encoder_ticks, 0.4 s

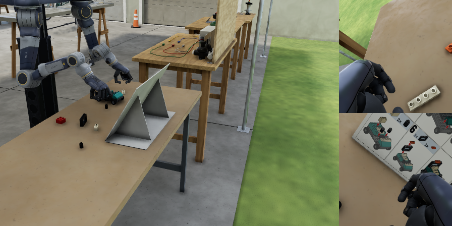R joints 60 18 -65 104 16 -74 2, 486 -209 73, 0 1 -100, 99 13 0, 25, tips 17 19 106, 16 75 107, 7 43 74, -10 40 66, -21 39 59. L joints 65 17 -106 110 -20 -96 74, 400 148 46, 0 0 -100, -82 -58 0, 13, tips 17 -27 107, 17 -67 108, 6 -43 74, -10 -40 66, -21 -39 59. Torso joints 563. Base. Camera 1378 -1465 684, -35 85 -40, 92 40 4
2734,2250,1314,3232,2235,1206,2069,25,17,19,106,16,75,107,7,43,74,-10,40,66,-21,39,59,2788,2246,845,3301,1826,951,2892,13,17,-27,107,17,-67,108,6,-43,74,-10,-40,66,-21,-39,59,563,0,0,2048

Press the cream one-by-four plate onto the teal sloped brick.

2661,2283,1375,3197,2039,1147,2412,25,17,18,107,16,75,107,7,43,74,-10,40,66,-21,39,59,2787,2246,847,3302,1827,951,2891,13,17,-27,107,17,-67,108,6,-44,74,-10,-40,65,-21,-39,60,563,0,0,2048
